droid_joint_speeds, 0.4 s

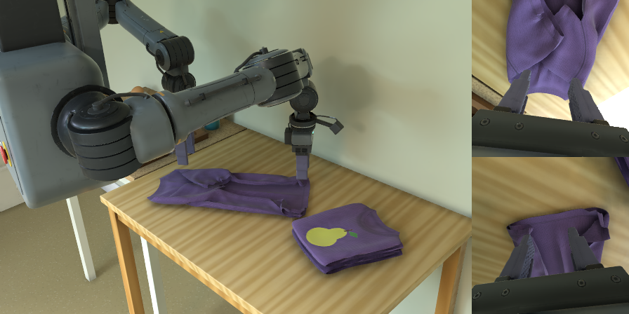R joints 95 0 -114 54 -73 17 9, 595 -40 85, 0 -1 -100, -68 -73 1, 51. L joints 107 40 -115 128 -71 2 -47, 362 178 113, -1 0 -100, -69 -73 0, 57. Torso joints 522. Base. Camera -162 -980 777, 45 76 -47, 85 -53 -5

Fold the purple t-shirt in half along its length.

[0.01, -0.03, 0.00, -0.04, -0.02, 0.02, -0.01, 0.51, -0.01, -0.23, 0.04, -0.32, 0.02, 0.13, -0.07, 0.50, 0.002, 0.000, 0.000, 0.000]
